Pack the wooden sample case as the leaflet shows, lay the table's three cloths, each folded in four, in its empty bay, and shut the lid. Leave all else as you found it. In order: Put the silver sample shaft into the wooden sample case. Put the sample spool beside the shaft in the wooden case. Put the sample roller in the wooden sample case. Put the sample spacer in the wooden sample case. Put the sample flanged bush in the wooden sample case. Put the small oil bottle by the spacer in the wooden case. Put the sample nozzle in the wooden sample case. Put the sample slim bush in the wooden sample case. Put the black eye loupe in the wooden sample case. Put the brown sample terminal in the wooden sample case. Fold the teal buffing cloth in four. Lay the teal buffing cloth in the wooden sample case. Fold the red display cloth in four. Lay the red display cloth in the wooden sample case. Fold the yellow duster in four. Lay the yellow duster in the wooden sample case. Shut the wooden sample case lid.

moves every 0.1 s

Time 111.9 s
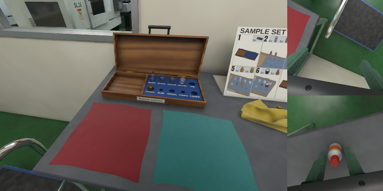C540 R616589259501600503402500520038e642540186 L399535297500600501400500492110e374497226 E495540

R500500500500500500496
hold
R500500500500500500496
hold
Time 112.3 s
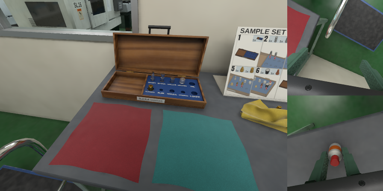C540 R616589259501600503402500520030e642540186 L399535297500600501400500492110e374497226 E495540

R500500500500500500496
hold
R500500500500500500496
hold
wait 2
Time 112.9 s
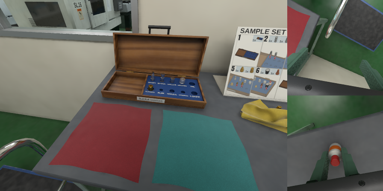C540 R616589259501600503402500520027e642540186 L399535297500600501400500492110e374497226 E495540

R500494501
R500487501
R500479501
R500472502
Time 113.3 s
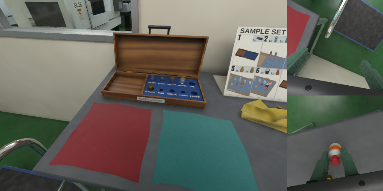C540 R616582259501600503402501520027e642539187 L399535297500600501400500492110e374497226 E495540

R498466505
R496464509e506491520
R491469517500500501500e507485526
R485477525e507483537
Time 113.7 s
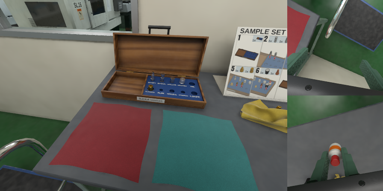C540 R614568265501600503402500520027e644536195 L399535297499600501400500492110e374497226 E495540

R478488534e509493551
R474496540
R472499543500499501500
R472499543
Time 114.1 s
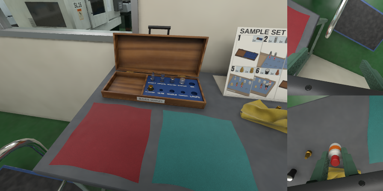C540 R605566279501600503402500519027e647538221 L399535297499600501400499492110e374497226 E495540

R472499543
R472499543e484516565
R472499543501499500500e482503553
R473498543e479497548
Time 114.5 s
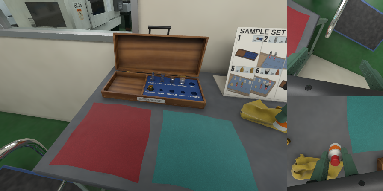C540 R592565300500600503402500518027e641545249 L399535297499600501400499492110e374497226 E495540

R473499543501499500500e477495544
R473499543500499500500e476491540
R475500544e476483534
R477501545501499500500e476480530
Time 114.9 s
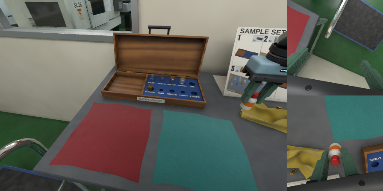C540 R581565319500600502402500517027e631542267 L399536297499600501400500492110e374497226 E495540

R478500545e476477526
R479501546501499500500e473480527
R481501547e470480526 Le501499500
R483503547501499500500e467485525
